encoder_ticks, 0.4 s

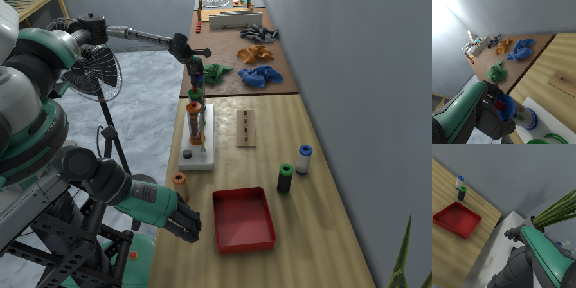R joints 73 80 -56 134 -112 80 -127, 421 -252 304, 0 0 -100, 100 0 0, 96, tips 15 -12 123, 21 106 124, 4 106 125, -13 107 122, -28 104 102. L joints 61 85 -64 106 49 -88 95, 435 517 187, -1 0 -100, -31 -95 0, 49, tips 16 -15 124, 20 -81 126, 3 -78 125, -12 -72 122, -28 -74 109. Torso joints 313. Base. Camera 543 -583 806, -3 75 -66, 100 0 -4
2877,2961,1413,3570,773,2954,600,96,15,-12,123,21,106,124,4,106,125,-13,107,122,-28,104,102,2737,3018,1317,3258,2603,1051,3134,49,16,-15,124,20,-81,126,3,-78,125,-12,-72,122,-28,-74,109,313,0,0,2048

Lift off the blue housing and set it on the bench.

2877,2962,1413,3570,773,2953,599,96,15,-12,123,21,106,124,4,106,125,-13,107,122,-28,104,102,2741,3019,1323,3261,2605,1045,3131,34,17,-40,119,21,-64,123,4,-71,124,-12,-72,122,-28,-74,109,313,0,0,2048
